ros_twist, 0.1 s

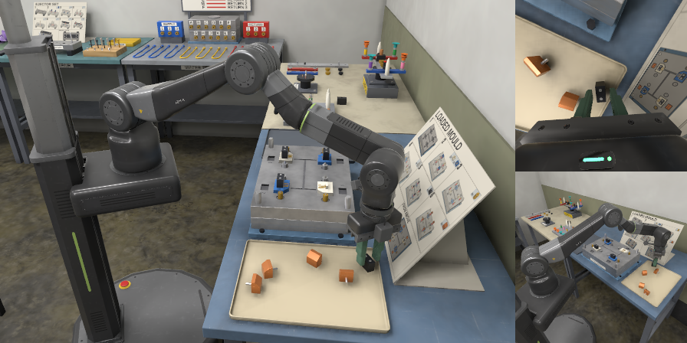R 546 -550 36, -1 1 -100, 100 9 -1, 31. Base. Camera 104 -1207 687, 23 84 -49, 96 -28 -2

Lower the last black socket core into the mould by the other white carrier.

twist: {linear: {x: -0.004, y: 0.008, z: -0.019}, angular: {x: 0.00, y: 0.00, z: 0.00}}
gripper: {position: 0.031}
cmd_vel: {linear: {x: 0.000, y: 0.000}, angular: {z: 0.00}}
